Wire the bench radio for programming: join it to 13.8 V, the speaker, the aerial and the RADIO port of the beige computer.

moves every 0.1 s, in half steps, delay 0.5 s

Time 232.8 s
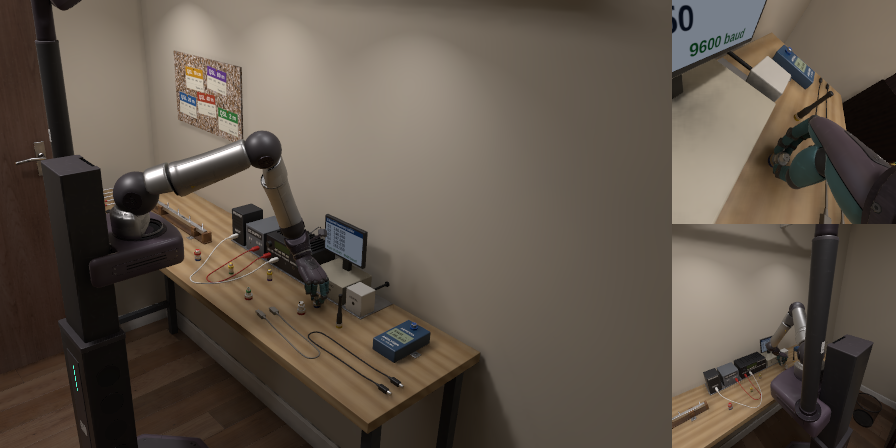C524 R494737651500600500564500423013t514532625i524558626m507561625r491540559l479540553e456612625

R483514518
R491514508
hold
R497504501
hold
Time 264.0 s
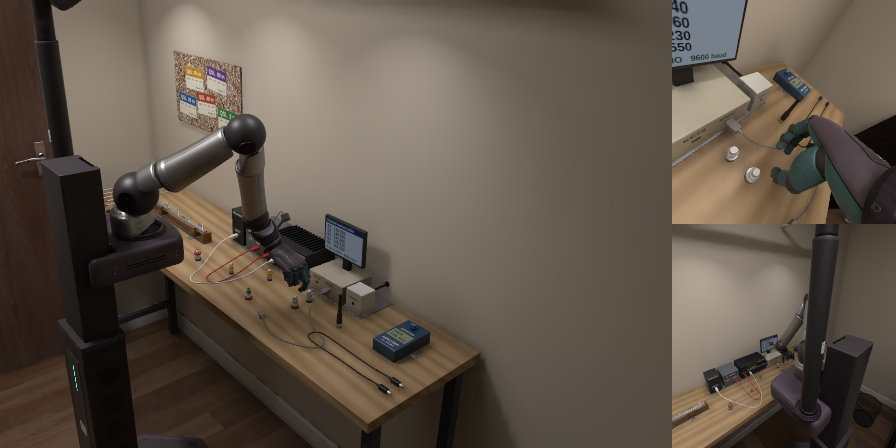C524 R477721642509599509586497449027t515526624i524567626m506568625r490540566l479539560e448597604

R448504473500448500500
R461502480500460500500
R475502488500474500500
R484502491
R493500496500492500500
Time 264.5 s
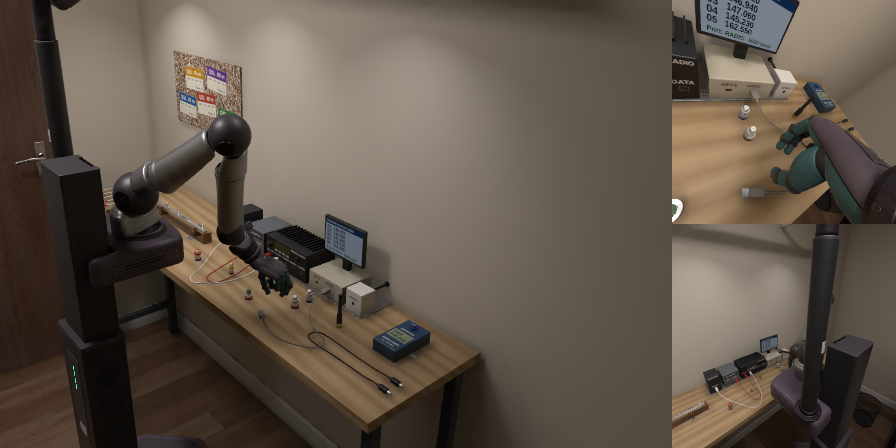C524 R462722633503599511600498498027t515526624i524567626m506568625r490540566l479539560e441593588

R497500498
hold
hold
hold
hold
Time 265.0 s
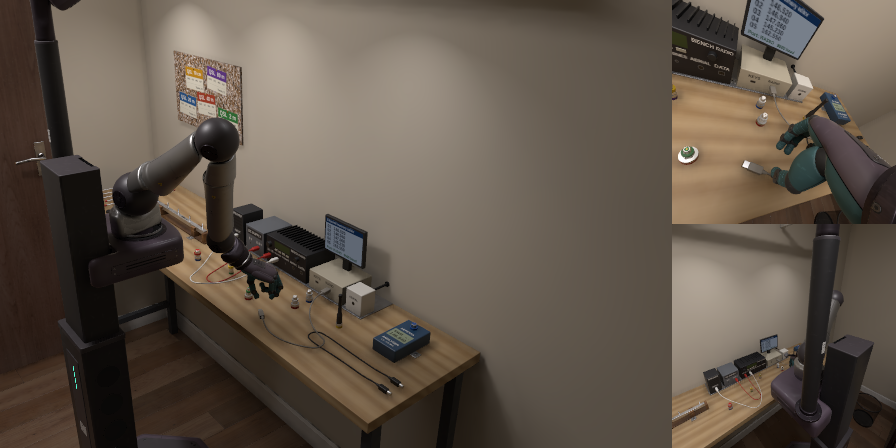C524 R456723629500599511598498520027t515526624i524567626m506568625r490540566l479539560e436593577

hold
R497500501
hold
hold
R499500502
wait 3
R495514502500504500500
R493530505498508499500
R489556508498512499500
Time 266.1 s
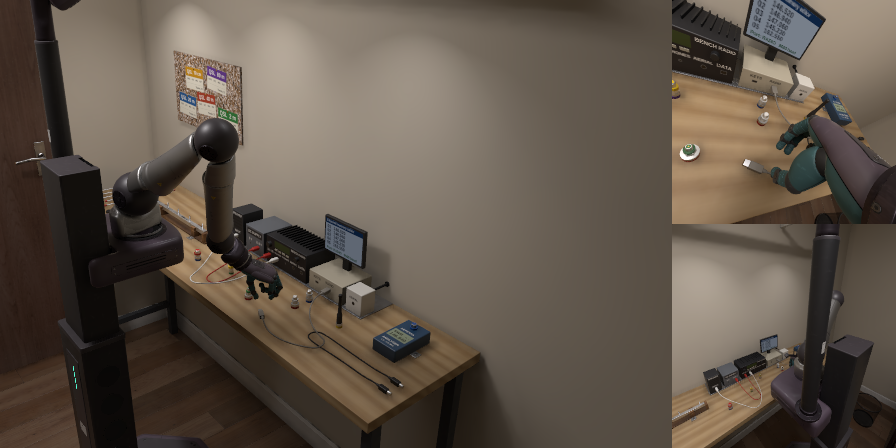C524 R455723629500599512598498522027t515526624i524567626m506568625r490540566l479539560e436594577

R491572508498514499500e562598505
R492576507e555602501
R493566505498506499500e540588498
R495550502
R496534500
R497520501
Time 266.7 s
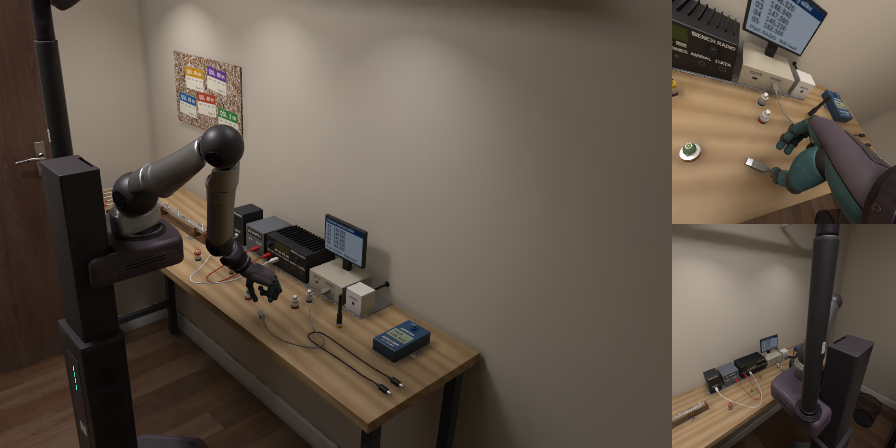C524 R455727630500599511598498518027t515526624i524567626m506568625r490540566l479539560e440599578

R497510501
hold
hold
hold
hold
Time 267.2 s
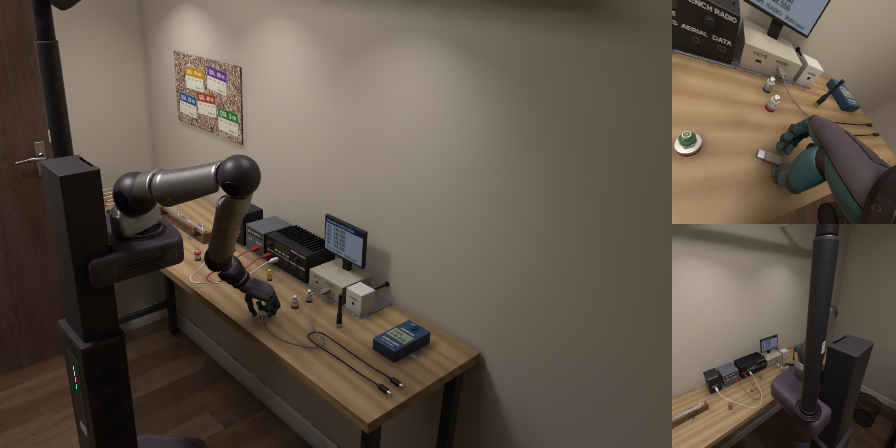C524 R454740631501599510599498514027t515526624i524567626m506568625r490540566l479539560e448615577

hold
Rt500505500i500494500m500495500
hold
R498502499i500494500
Rt500504500i500494500m500495500
Rt500504500i500494500
Rt500504500i500494500m500495500
Rt500501500i500498499m500495500
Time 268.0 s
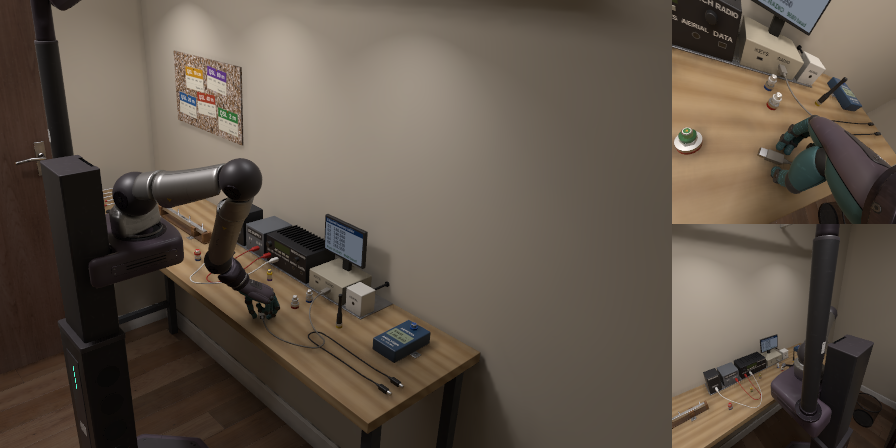C524 R454741631501599510599497514022t515528624i524564626m506566625r490540566l479539560e449617577

Rm500495500
Rm500498500
Rt500511497i499493498m500498498l500500499
Rt501520494i498489497m499495497r500500497l500500497
Rt502526491i497487496m499491496l501500497
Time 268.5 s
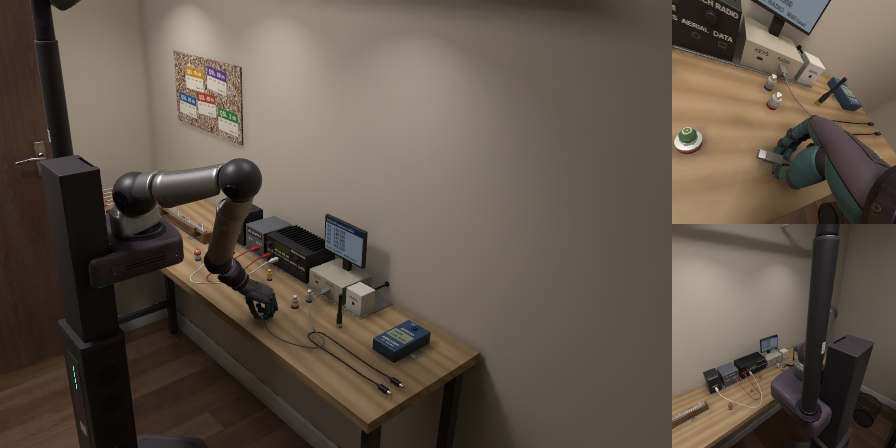C524 R454741631501599510599498514012t515532625i524557626m506559625r490540566l479539560e449617577

Rm499491496r500500497
Ri497487495m500490496r500500497l501501497
R500502500500502500500t503524491i497486495
Rr500500497
Rr500501497l500500498
